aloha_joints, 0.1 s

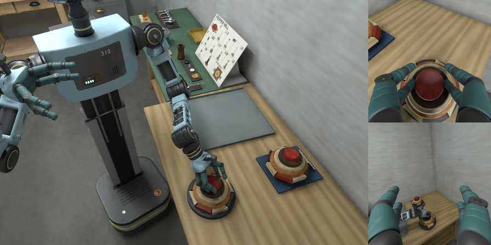R joints 36 36 17 143 -97 78 -72, 398 -154 607, 65 76 -7, 75 -65 -11, 112, tips 19 -66 131, 19 66 131, -19 66 131, -19 -66 131. L joints 18 15 -30 94 -11 -74 141, 588 202 121, 64 23 -73, 34 -94 0, 54, tips 19 36 131, 19 -35 131, -19 -36 131, -19 36 131. Torso joints 822. Base. Camera 957 -162 984, -59 36 -72, 54 84 -2
[0.319, 0.269, -0.518, 1.645, -0.186, -1.295, 2.466, 0.49, 0.019, 0.036, 0.131, 0.019, -0.035, 0.131, -0.019, -0.036, 0.131, -0.019, 0.036, 0.131, 0.631, 0.635, 0.292, 2.493, -1.686, 1.366, -1.260, 1.00, 0.019, -0.066, 0.131, 0.019, 0.066, 0.131, -0.019, 0.066, 0.131, -0.019, -0.066, 0.131, 0.822, 0.000, 0.000, 0.000]

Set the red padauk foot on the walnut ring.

[0.310, 0.269, -0.520, 1.645, -0.192, -1.288, 2.471, 0.49, 0.019, 0.036, 0.131, 0.019, -0.035, 0.132, -0.019, -0.029, 0.130, -0.019, 0.028, 0.130, 0.631, 0.635, 0.292, 2.493, -1.686, 1.366, -1.260, 1.00, 0.019, -0.066, 0.131, 0.019, 0.066, 0.131, -0.019, 0.066, 0.131, -0.019, -0.066, 0.131, 0.822, 0.000, 0.000, 0.000]
